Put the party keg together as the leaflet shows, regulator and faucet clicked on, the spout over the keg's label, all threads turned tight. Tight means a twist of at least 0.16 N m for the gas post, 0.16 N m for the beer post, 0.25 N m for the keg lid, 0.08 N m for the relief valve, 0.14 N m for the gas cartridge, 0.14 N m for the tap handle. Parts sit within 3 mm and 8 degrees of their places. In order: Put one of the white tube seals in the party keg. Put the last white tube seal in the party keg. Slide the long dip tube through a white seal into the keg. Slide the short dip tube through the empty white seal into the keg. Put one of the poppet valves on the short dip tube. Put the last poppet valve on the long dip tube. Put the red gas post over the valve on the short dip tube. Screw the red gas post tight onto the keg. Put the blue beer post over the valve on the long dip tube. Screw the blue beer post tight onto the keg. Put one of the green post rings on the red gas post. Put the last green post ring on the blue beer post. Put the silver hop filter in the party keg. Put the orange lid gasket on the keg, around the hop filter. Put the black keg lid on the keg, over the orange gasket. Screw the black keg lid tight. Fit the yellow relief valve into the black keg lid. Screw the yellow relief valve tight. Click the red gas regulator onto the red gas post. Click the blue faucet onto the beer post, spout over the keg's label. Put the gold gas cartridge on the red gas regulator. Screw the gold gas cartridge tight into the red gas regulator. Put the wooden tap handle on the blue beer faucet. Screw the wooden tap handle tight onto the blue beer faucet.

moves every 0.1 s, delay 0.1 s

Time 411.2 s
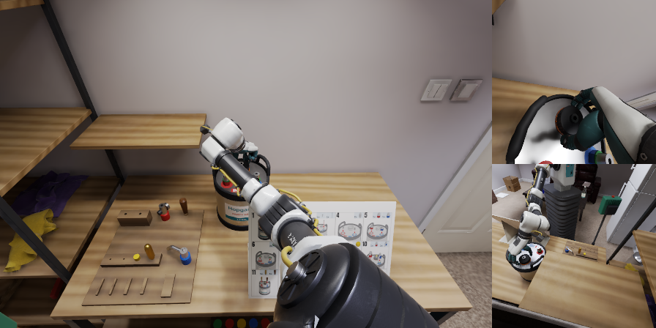C538 R495638426498600499550502587061t515509625i523584625m506585626r490540566l479540559e522605334 E444538

Rt500503500i500495500m500495500
Rt500504500i500499500m500499500
Rt500501500i500499500m500499500
Rt500509499i499496500m500496499r500501498l500500499
Rt501516498i499492499m500491498r500500497l500500497
R500498498500503500500t501518497i499490498m500490497l501500497
R501498498500511500500t501519497i499488498m500488497r500500497
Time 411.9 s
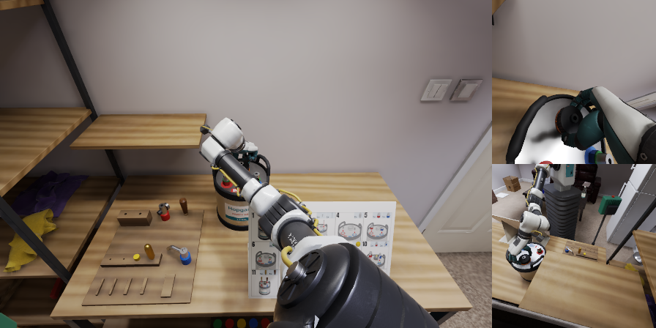C538 R495638426498600499550501587051t515514624i524580625m506580625r490540564l478540557e522605334 E444538

R500497498500518500500i499489499r500500497l501501498
R500497498499521500500l500500498
R501497498499519499500t505519497r500500497l500500498
R501497497500515499500t508519498l500500498
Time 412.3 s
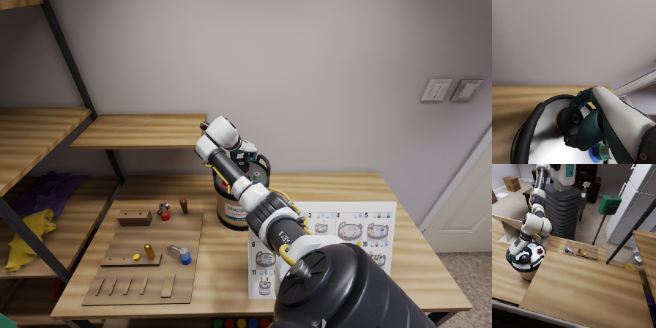C538 R495638426498600499569502573050t510514624i525578625m507580625r490540560l479540555e513603334 E444538

R501497498500500500500
Rt511519498r500501498l500501498
hold
hold
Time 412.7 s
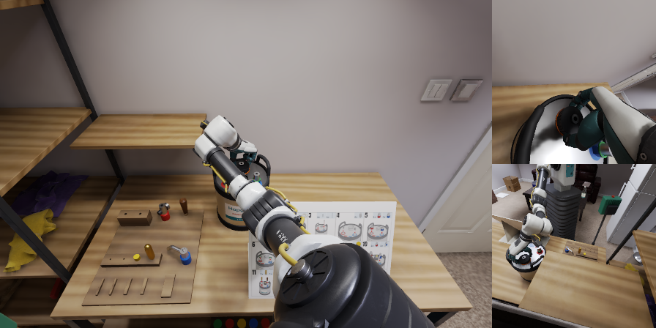C538 R496638426498600499568502573050t512513624i526578625m507579625r491540558l479541553e513603335 E444538

Rt509520497i497491499m499489498r499501498l500501499
Rm499490498
Rt505509499i498496499m500495499r500501500
Rt500499500i501500500m501500500r501499501l500499501
Rt500497500i500502500m501502500
Rt500496500i500504500m500504500
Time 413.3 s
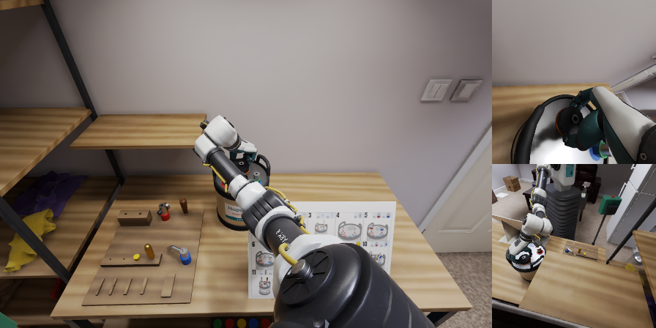C538 R495638426498600499568502573052t512512624i525578625m506580625r490541557l478542552e513603335 E444538

Rt501495500i499508500m500506500r500499502l500500502
Rt502497500i499506500m500504500r499500504l501498503
Rt502499500m500502500r499499504l501499505
Rt502501500i499500500r499501505
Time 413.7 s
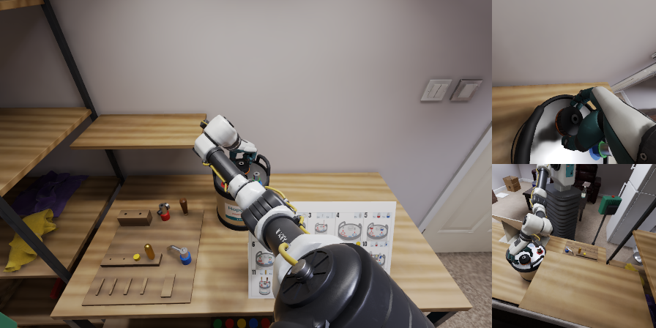C538 R495638426498600499569502573063t513507624i525585625m507585625r491540559l478540554e513602335 E444538

Rl500500503
Rr500501503
Rr500500502l500500502
hold
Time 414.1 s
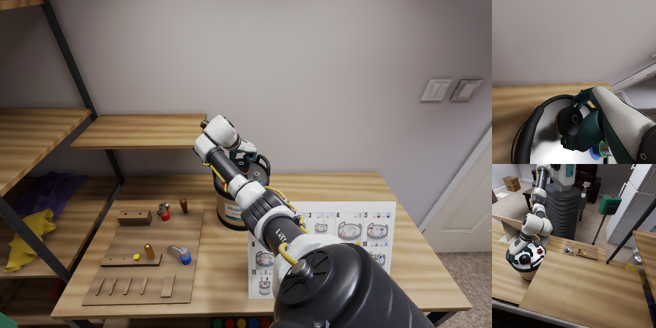C538 R495638426498600499569502572062t515508624i524585626m507585625r490541565l478539559e512602335 E444538

hold
Rr500500501
hold
R499498498
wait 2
R500498498
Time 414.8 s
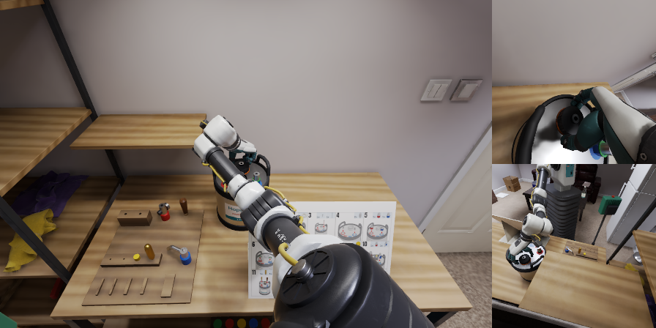C538 R495638426498600499569502572062t515508624i524585626m507585625r490540566l478539560e512602335 E444538

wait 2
R500486498t500498500i500502500m500502500
R498474498t500506500i500494500m500494500
R495463496501497500500t500512500i500488500m500488500
R490462491500492500500
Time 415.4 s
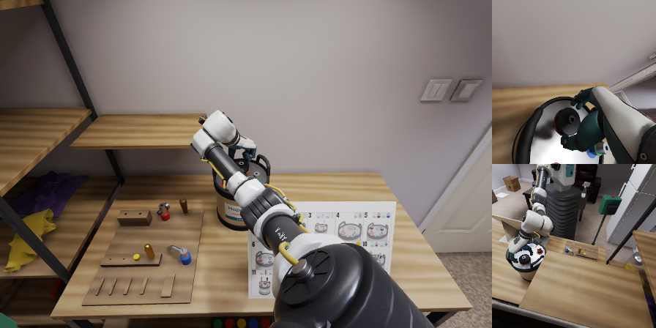C538 R494633426498600499569502573058t515510624i524583626m507583625r490540566l478539560e512602335 E444538

R481467482500486500500t500511500i500488500m500488500
R471474474500481500500t500508500i500494500m500495500
R462485468500480500500t500502500i500495500m500495500
R458492465500480500500t500503500
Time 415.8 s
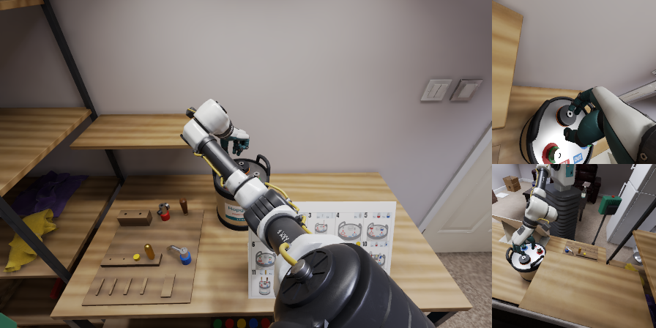C538 R486622419498600499553502585032t515523624i524570626m507570626r490540566l478539560e514602335 E444538

R455498463500480500500i499497499m500497499
R454502462500479500500t501509498i499495499m500495498r500500498l501500498
R454505462500479500500t500501500i499500500m499500500r500499500l501500500
R454507463500480500500i500502500m500501500r500499500
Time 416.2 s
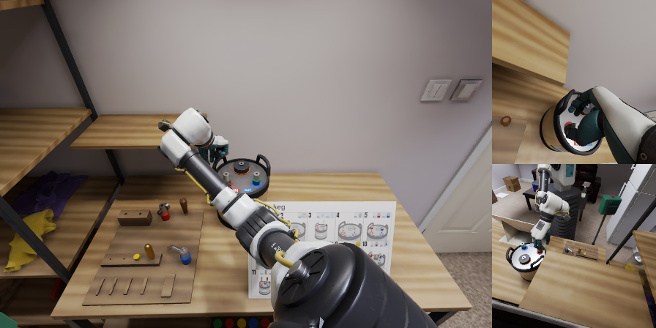C538 R469622405499600499529501596023t515528624i523566625m507566624r490540565l479539559e510610329 E444538

R454510463500480500500m500502501r500500501
R454512463500480500500
R455514463500480500500
R456515464500480500500
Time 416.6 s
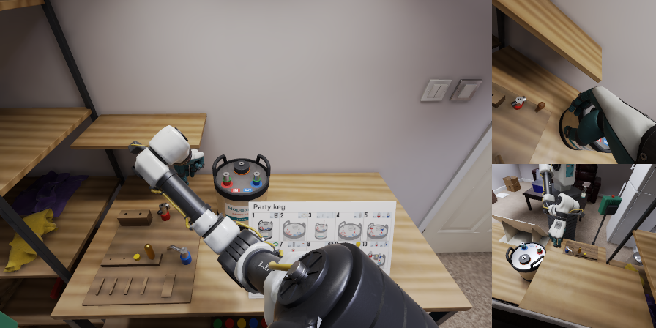C538 R449627390500600499499501600028t515525624i523569625m506568625r490540566l479539559e498618316 E444538

R457517465500480501500
R458518466500479501500
R459521466500479500500
R460524467500479500500
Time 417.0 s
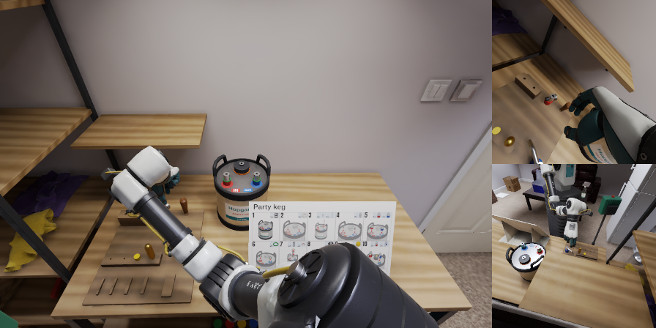C538 R435633379500600499475501597028t515525624i523569625m506568625r490540566l479539559e493622307 E444538

R461528468500480500500
R463531470500480501500
R466536472501480501500
R469541474500480501500
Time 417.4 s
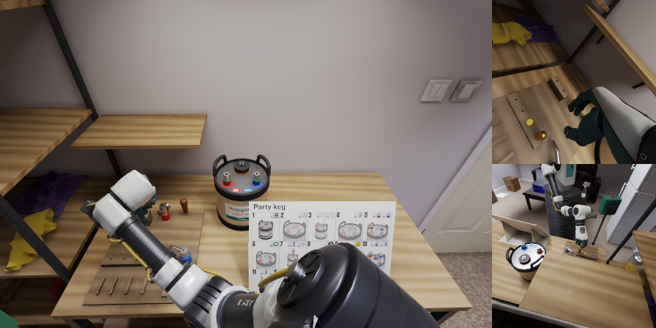C538 R421645368500600499450501587028t515525624i523569625m506568625r490540566l479539559e487624296 E444538

R475547478500481501500
R480549483500483501500
R487550488501486500500
R492546493501489500500
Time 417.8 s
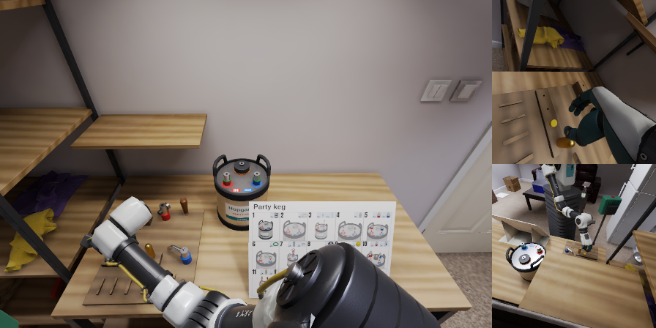C538 R411663360500600499431501572028t515525624i523569625m506568625r490540566l479539560e486626290 E444538

R497535496500493501500
R500524498
R501511499
hold
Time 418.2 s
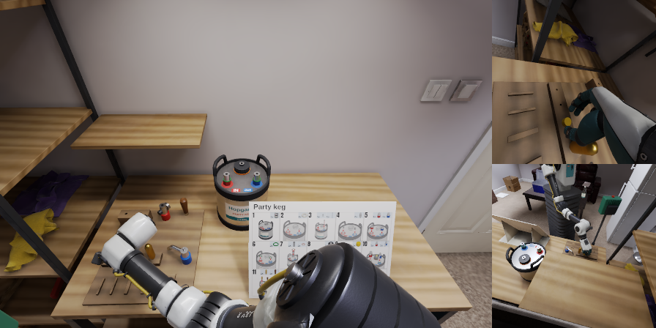C538 R410677359500600499425500566028t515525624i523569625m506568625r490540566l479539560e487626290 E444538

hold
R500498499
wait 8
R501507499
R502514500t500507500i500496500m500494500
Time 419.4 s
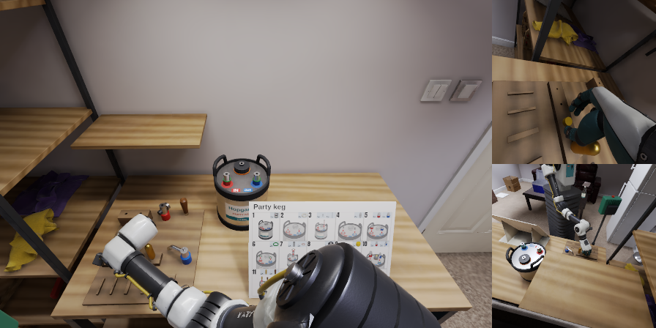C538 R410677359500600499425500566028t515525624i523569625m506568625r490540566l479539560e487626290 E444538

R502512500t500511500i500490500m500489500
Rt500506500i500490500m500493500
Rt500505500i500496500m500495500
Rt500502499i500501500m500499499
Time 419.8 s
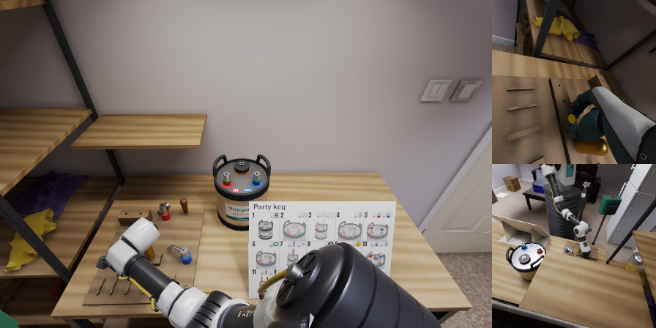C538 R410681359500600499425500566014t515532625i524561625m506560626r490540566l479539560e487626290 E444538

Rt501508498i500500499m500497499r500500499l500500499
Rt501509497i500498499m500496498r500500497l500500497
Rt501505499m500497499
Rm500496499r500500497
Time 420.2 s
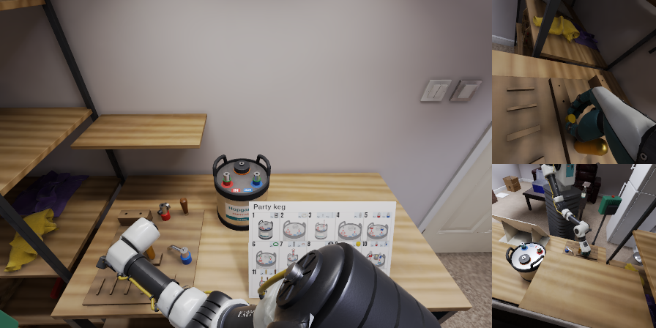C538 R410681359500600499425500566013t515533624i524562625m507560626r490540565l479540558e487626290 E444538

Rt500504499r500500497l500500498
hold
hold
R500487499r500501499l500501499
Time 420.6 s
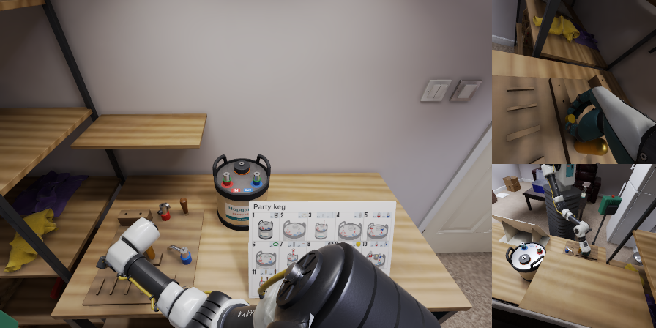C538 R410681359500600499425500566013t515533625i524561625m507560626r490540561l479540556e487626290 E444538

R501474499
R502460501
R506452503500501500500
R513447508
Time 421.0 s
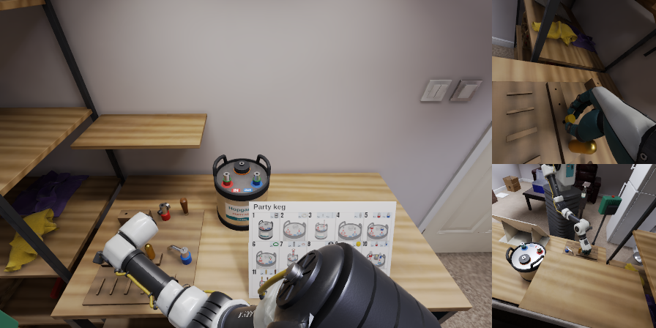C538 R410674359499600499425500566013t515533625i524561625m507560626r490541561l478541555e488627290 E444538

R521447514500500500500
R529453520500497499500t500507498r500501499l500500499
R535458524500495499500t500508498i499497500m499496498r500501498
R540464527500494500500l500500498
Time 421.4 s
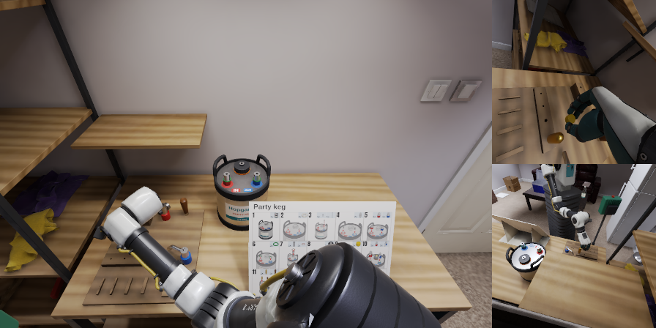C538 R417655365499600500425500566013t515533625i524561625m507560626r490541560l478541554e492626296 E444538

R542468529500493500500r500501498
R544471531500492500500
R544473531499491500500
R544475532499491500500
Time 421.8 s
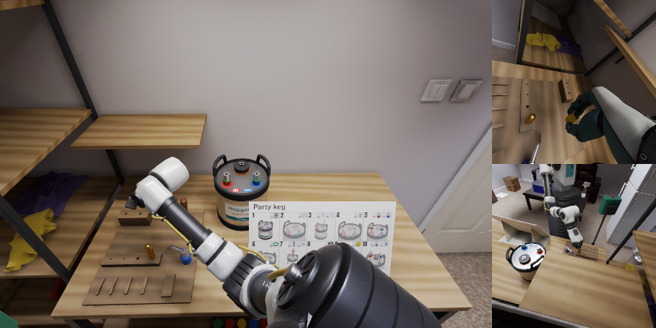C538 R433642376500600500419500559012t515533624i523561626m506560626r490542558l478541553e506624311 E444538

R545477532500491500500
R545478533500492500500
R545479532500492500500
R545480534500492500500
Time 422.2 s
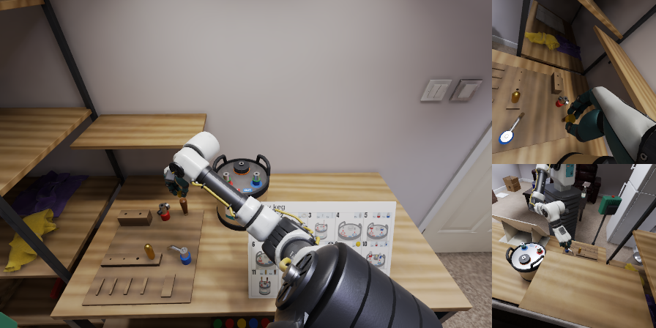C538 R449634389500600500413500549012t515533624i523561626m506560626r490542558l478541552e527612327 E444538

R545481534500491500500
R545482534500492500500
R545483534500492501500
R545484534500492501500
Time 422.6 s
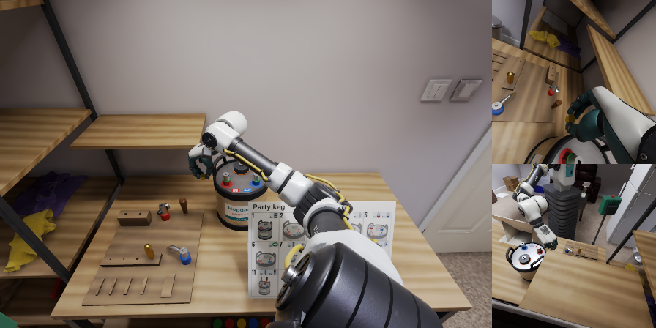C538 R467627402500600499408501539012t515533624i523561626m506560626r490542558l478541552e542596337 E444538

R545486535500492500500
R545489536500492500500
R543493535500492500500
R536500528500492500500
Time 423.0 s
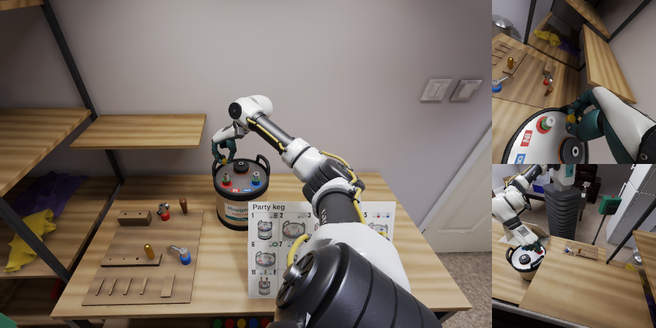C538 R484623417500600499404500529012t515533624i523561626m506560626r490542558l478541552e544585342 E444538

R526507519500493499500
R515513509500495499500
R506515502
R501510498
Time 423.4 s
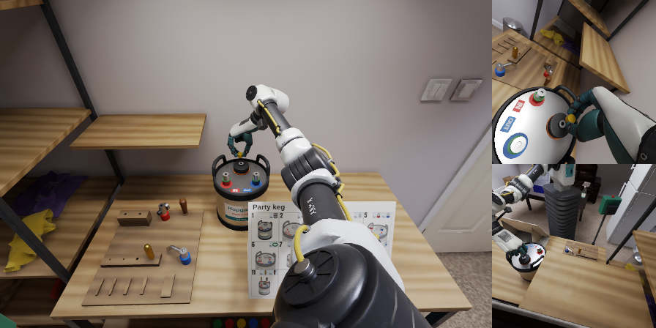C538 R495625426499600499402500520012t515533624i523561626m506560626r490542558l478541552e533581345 E444538

R500503497
Rt499507498l500501500
hold
hold
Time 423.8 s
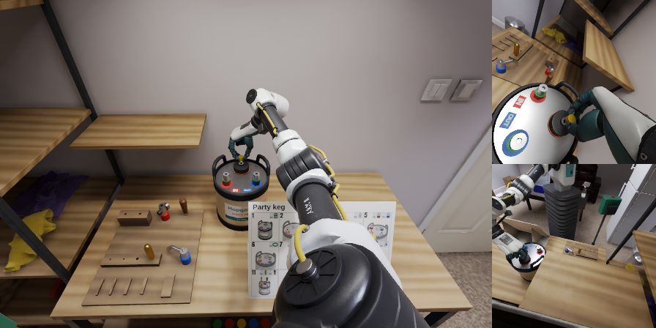C538 R495628426500600499402500520012t515533624i523561626m506560626r490542558l478541552e531582345 E444538

hold
hold
R500498496
hold
hold
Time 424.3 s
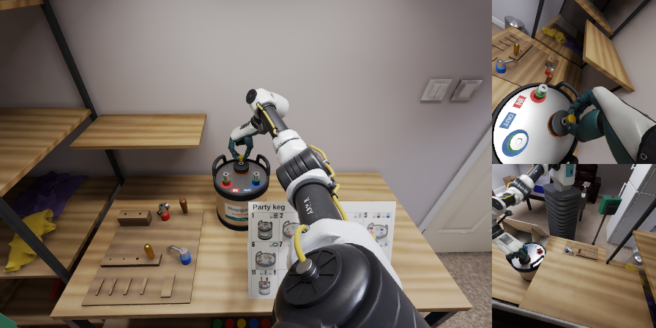C538 R495628426500600499402500520012t514533624i523561626m506560626r490542558l478542552e531582345 E444538

hold
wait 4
R501500496498500501500t501506498i499496498
R501501496497500501500
R501502496497500501500
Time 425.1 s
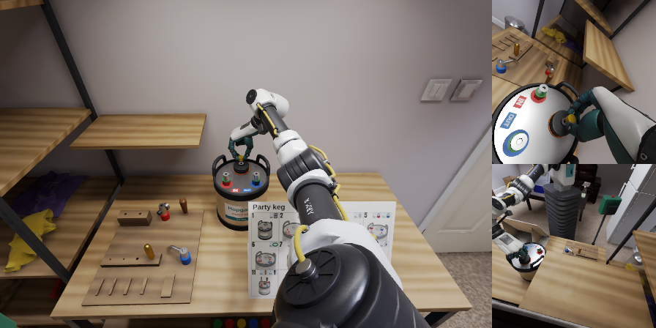C538 R496628426500600498402500520012t514533624i523561625m506560626r490542558l478542552e531582345 E444538

R500501496498500501500
hold
R500499497
R501500497
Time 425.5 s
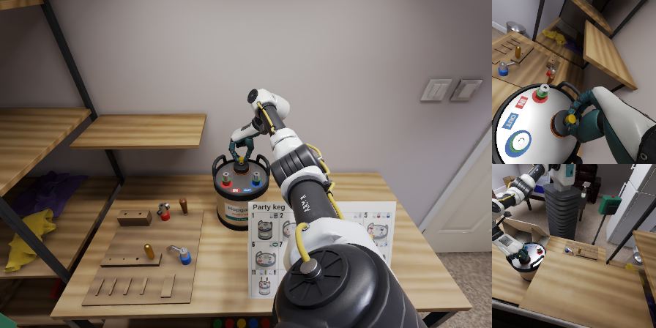C538 R496629426498600495402499520012t514533624i523560625m506560625r490542558l478542552e527580346 E444538

R500502496
R500503496
R500502496
hold
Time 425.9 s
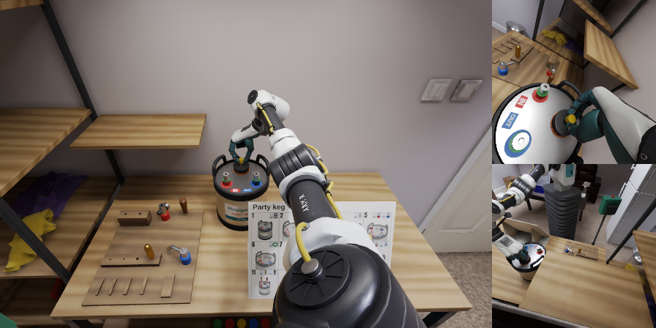C538 R496631426498600495402499520012t514533624i523561625m506560625r490542558l478542552e526580347 E444538

hold
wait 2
R501498496
R501498495
hold
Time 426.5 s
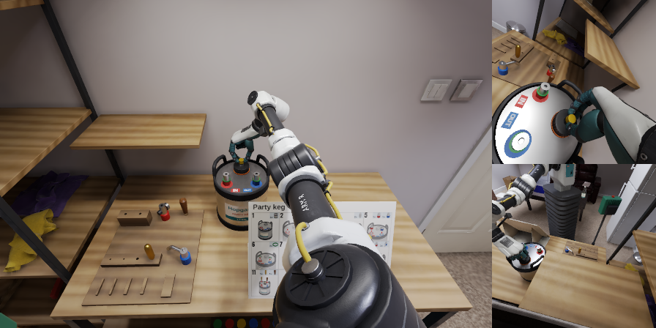C538 R496631426498600495402499520012t515533624i523561625m506560625r490542558l478542552e527580347 E444538

hold
R500497496
R501497496
hold
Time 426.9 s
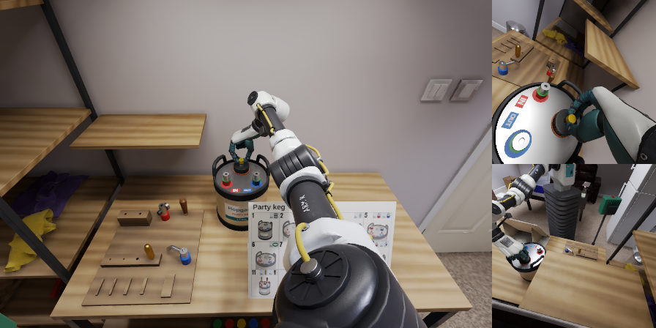C538 R496631426498600495402499520012t514533624i523561625m506560625r490542558l478542552e527580346 E444538

hold
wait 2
R502498496500508499500t500508498m500495498
R502498496500516499500t500509498i500495499r499500499l501500499
R502498496500521499500r499501498
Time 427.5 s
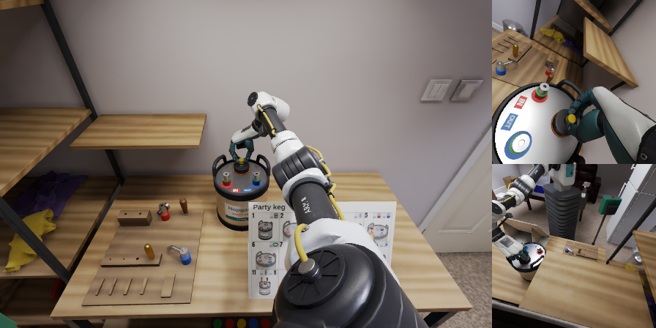C538 R496631426499600495403500526012t514533624i523561625m506560625r490542558l478542552e529581346 E444538

R501498496499521499500m500494498
R501498496499521499500m500493497l500500499
R500498496499522499500
R501498496500528499500
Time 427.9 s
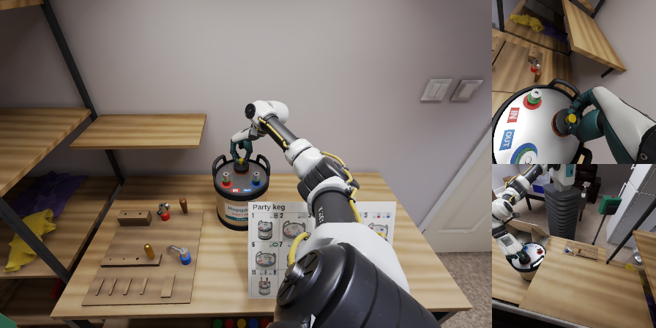C538 R496631425499600495414502551011t513534624i524561625m506561626r490543556l478542551e543585341 E444538

R501498496500535498500
R500498496500539498500t503508498
R500498496499542498500
R500499496499544498500
